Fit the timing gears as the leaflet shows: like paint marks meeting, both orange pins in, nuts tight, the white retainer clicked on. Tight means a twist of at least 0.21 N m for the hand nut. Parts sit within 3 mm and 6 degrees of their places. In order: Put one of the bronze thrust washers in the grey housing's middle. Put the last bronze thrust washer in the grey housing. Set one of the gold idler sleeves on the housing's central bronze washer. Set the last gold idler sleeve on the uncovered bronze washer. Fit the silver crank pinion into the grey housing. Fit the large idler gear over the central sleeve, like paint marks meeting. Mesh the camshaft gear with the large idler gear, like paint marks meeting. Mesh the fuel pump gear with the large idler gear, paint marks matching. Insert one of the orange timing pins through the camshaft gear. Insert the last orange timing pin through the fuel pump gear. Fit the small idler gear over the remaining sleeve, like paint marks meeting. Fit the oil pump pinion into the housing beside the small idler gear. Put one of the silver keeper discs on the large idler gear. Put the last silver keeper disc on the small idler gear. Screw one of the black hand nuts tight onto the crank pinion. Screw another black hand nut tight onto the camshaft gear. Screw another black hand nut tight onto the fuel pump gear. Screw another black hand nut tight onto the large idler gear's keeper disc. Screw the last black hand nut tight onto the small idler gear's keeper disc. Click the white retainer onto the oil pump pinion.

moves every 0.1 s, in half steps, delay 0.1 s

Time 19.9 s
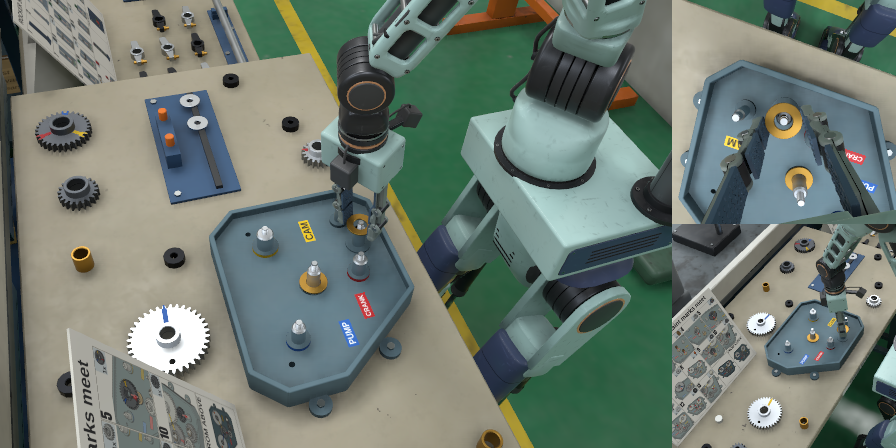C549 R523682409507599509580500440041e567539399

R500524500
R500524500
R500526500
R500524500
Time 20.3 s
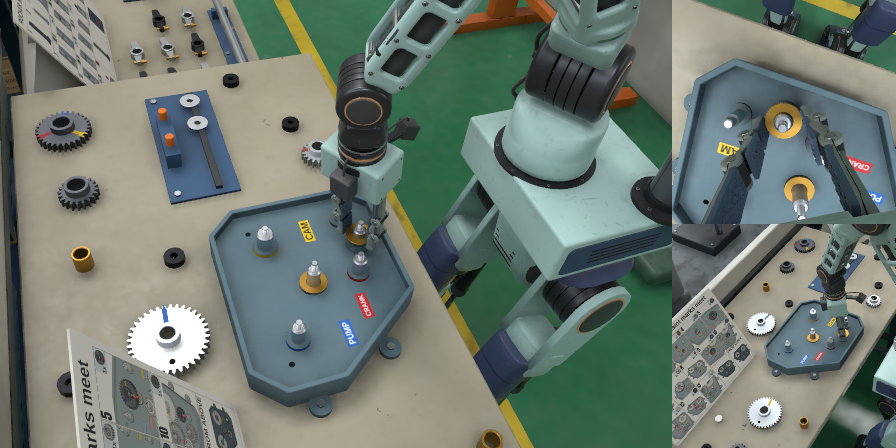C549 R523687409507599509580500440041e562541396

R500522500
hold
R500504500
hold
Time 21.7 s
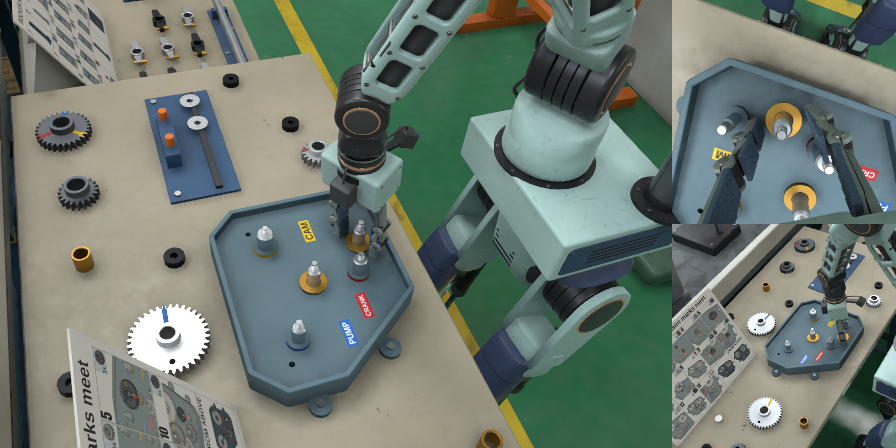C549 R523689409507599509580500440052e560542395

R477416499500498500500
R445436496498498501500e520490517
R414464491498498501500e475514476
R397490489500496500500
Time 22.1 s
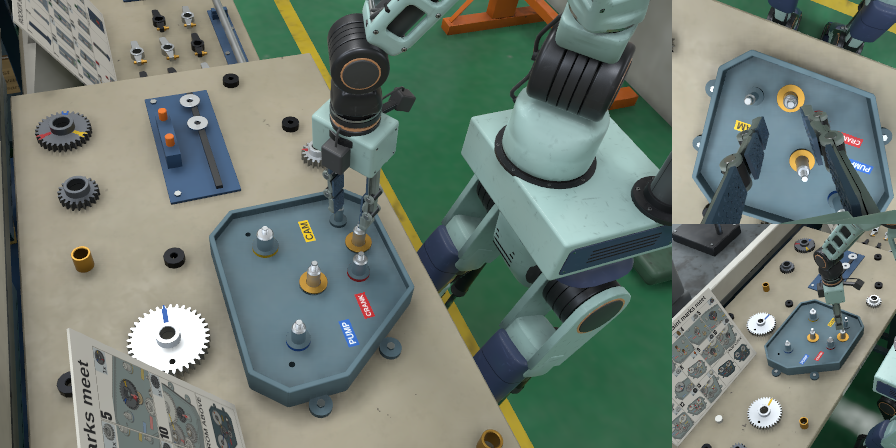C549 R517673409506600507581500441042e570537403

R394502491498496501500
R395504493
R391502491497498502500
R393504489497496502500e435544479
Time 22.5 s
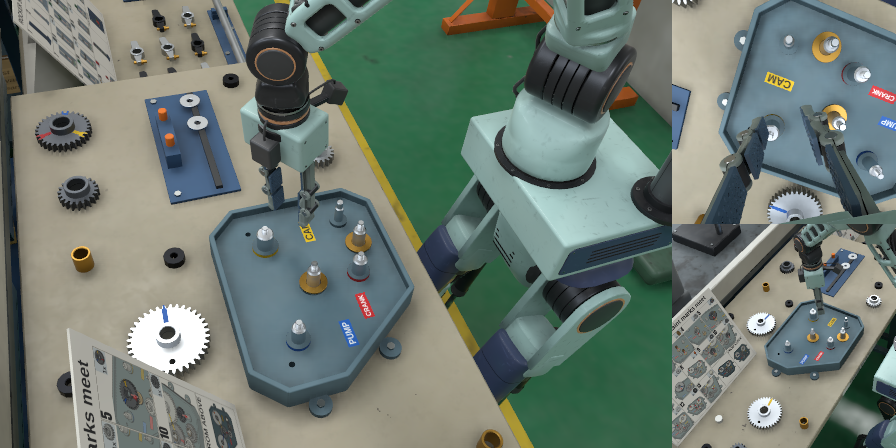C549 R494672407506600507582499442042e556544395

R396504490496496505500e437546482
R395504488496496505500
R394502491
R394504491497498502500
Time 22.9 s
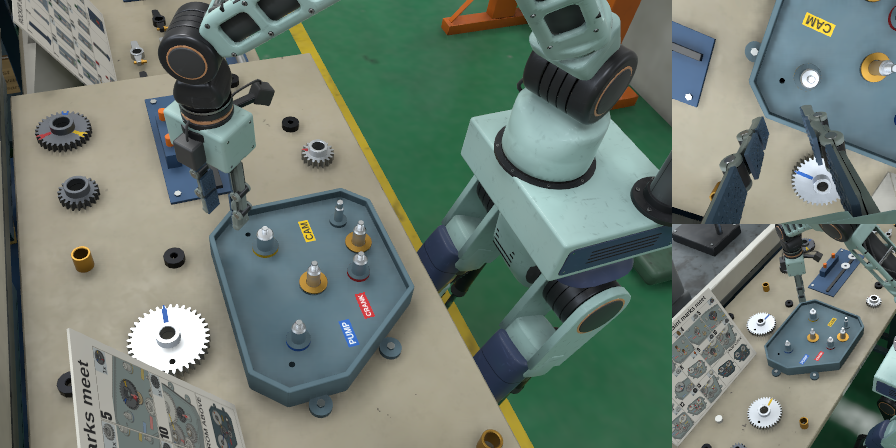C549 R471673405504600505583499445042e541555391

R394504491495498504500
R394504491496496505500
R393504489496496505500e435570510
R395506488
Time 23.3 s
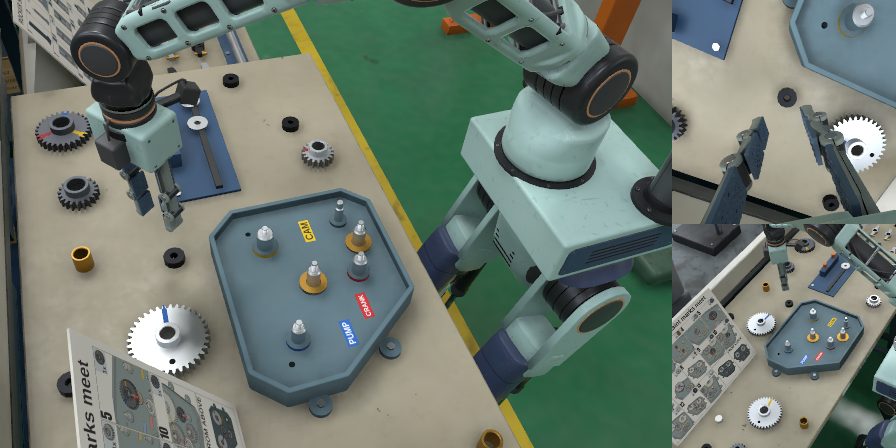C549 R447673403503600503585499447042e525568393

R394512491498498504500
R408536493496496505500
R428558493
R455564496496498505500
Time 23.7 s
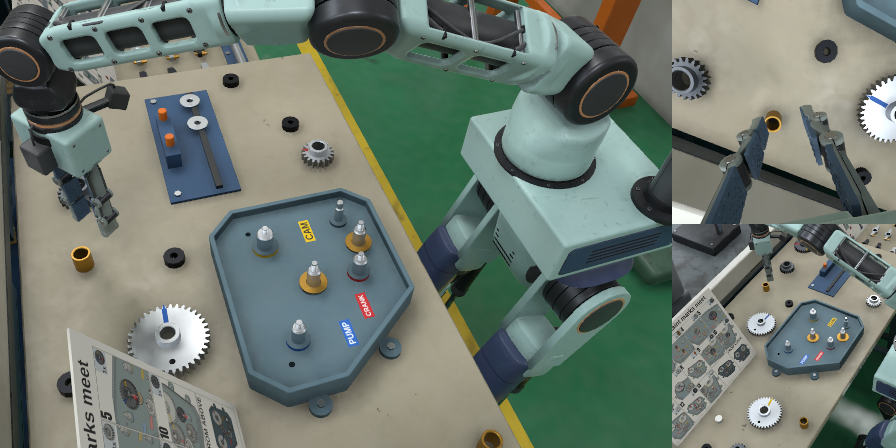C549 R426677401502600502586499449042e510589399

R482552499
R494528499
hold
R500500500500500500500
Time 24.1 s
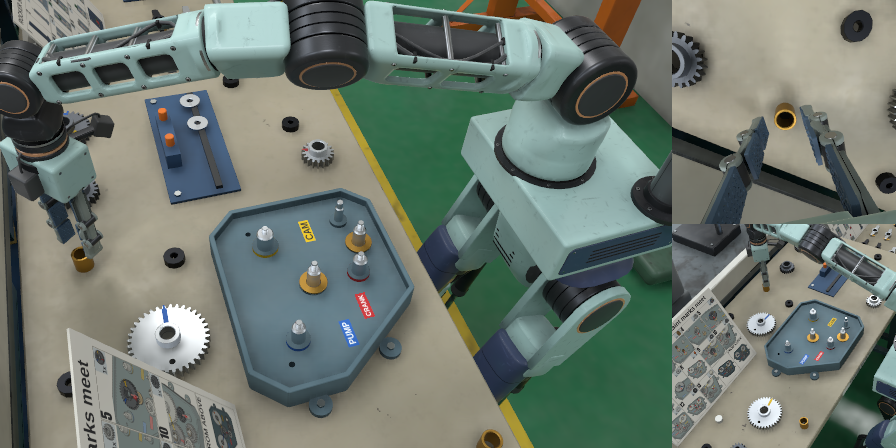C549 R420687401500600500586500450042e506600402

hold
hold
R498514497
R497528492
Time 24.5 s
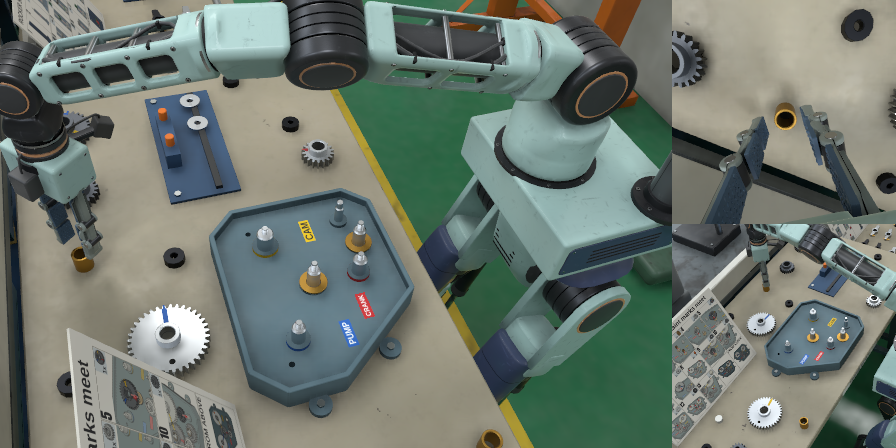C549 R420688401500600500586500450042e506600402

R498536494
R498532497
R500520500
hold
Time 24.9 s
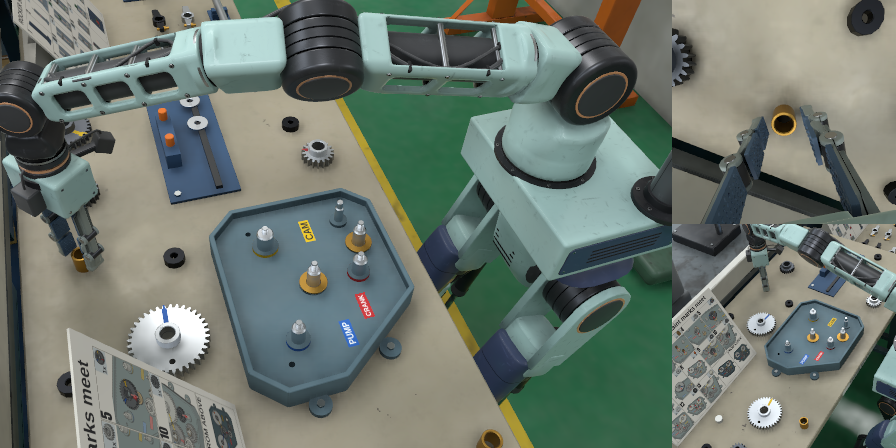C549 R419694400500600500586500450042e504604402

hold
hold
hold
R500500500500500500472
hold
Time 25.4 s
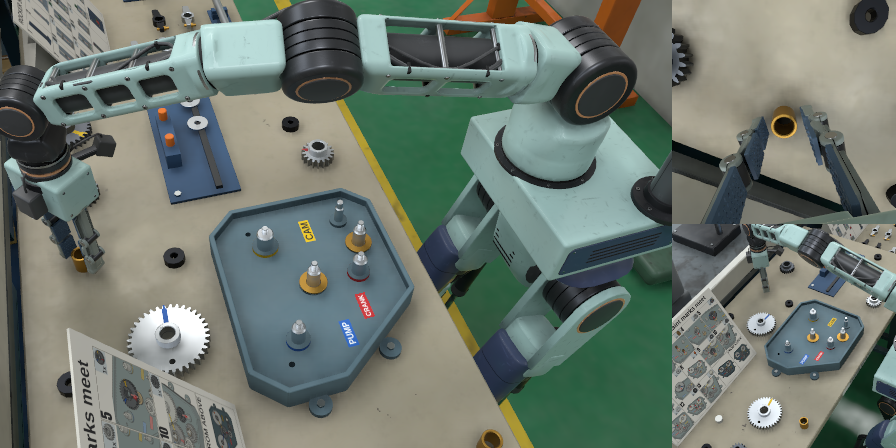C549 R419695400500600500586500450042e505604402

hold
hold
hold
hold
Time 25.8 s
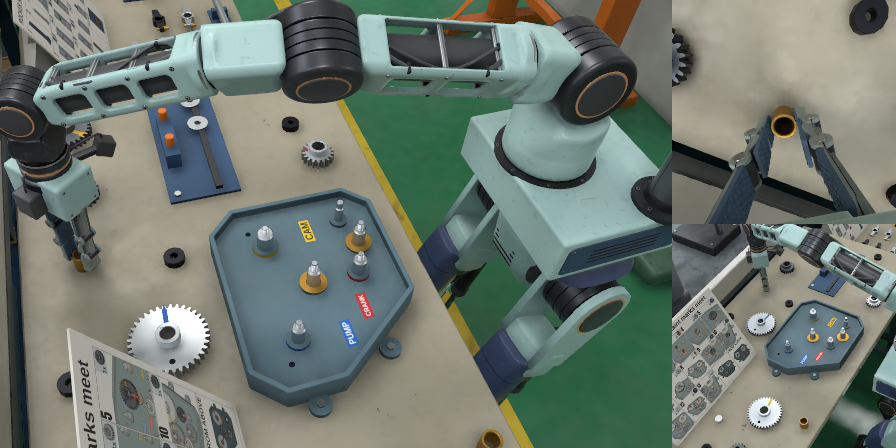C549 R419695400500600500586500450027e504604402

hold
hold
R500474500
R500446500
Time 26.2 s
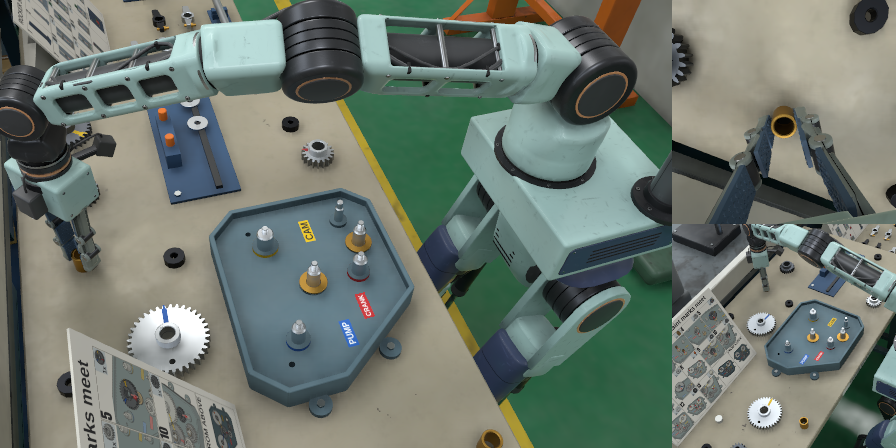C549 R419695400500600500586500450027e504604402

R499420498
R500418500
R500446500
R500482500
